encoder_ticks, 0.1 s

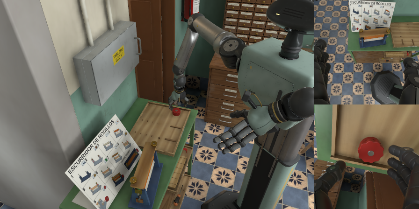R joints 60 105 -128 105 -26 -15 113, 91 -619 82, -8 -15 -99, 87 -50 1, 73, tips 0 -47 145, 23 45 147, 0 44 147, -23 45 147. L joints 103 62 -54 142 -71 17 -143, 414 88 621, 40 -62 -68, -85 -53 -2, 126, tips 0 76 145, 23 -74 147, 0 -74 147, -23 -74 147. Torso joints 940. Base. Camera 890 467 1195, -39 -67 -63, -85 53 -3
2727,3241,591,3243,1755,1873,3339,73,0,-47,145,23,45,147,0,44,147,-23,45,147,3215,2750,1439,3659,1240,2240,424,126,0,76,145,23,-74,147,0,-74,147,-23,-74,147,940,0,0,2048

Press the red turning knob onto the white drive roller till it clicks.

2727,3241,592,3246,1754,1870,3340,75,0,-47,145,23,45,147,0,45,147,-23,45,147,3215,2750,1438,3658,1241,2240,423,126,0,76,145,23,-74,147,0,-74,147,-23,-74,147,940,0,0,2048
